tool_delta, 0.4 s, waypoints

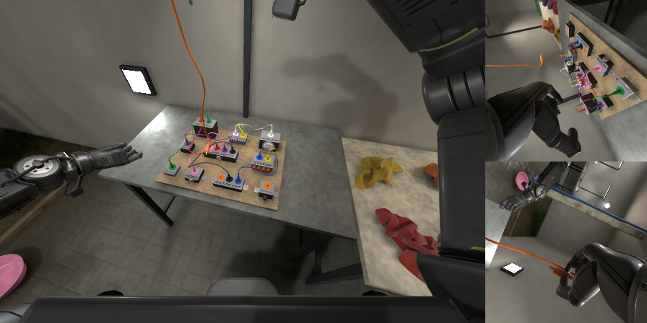R -81 7 353, -32 33 89, -95 -5 -32, 1, tips 15 29 90, 15 48 91, 5 37 52, -9 36 47, -18 35 43. L -380 402 371, -10 50 86, -99 0 -11, 32, tips 13 -9 91, 13 -70 92, 5 -36 62, -8 -33 55, -18 -33 50. Base. Head 0 50. Camera 622, 0 77 64, 100 0 0

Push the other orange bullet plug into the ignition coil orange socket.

R495499498500500500499t502516491i503486492m500500500r500499500l500500500 L500500500500500500501t500500501m500500500r500500500l500500500 B500500500 E499500
